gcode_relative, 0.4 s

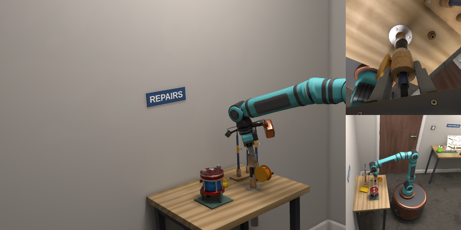R 565 133 153, -12 -19 -97, 84 -53 0, 38. Base. Camera -817 1087 722, 90 -37 -20, -40 -92 -8

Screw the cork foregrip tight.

G91 G1 X0.0 Y0.8 Z0.0 A0.1 B0.2 C-15.1 S28.3
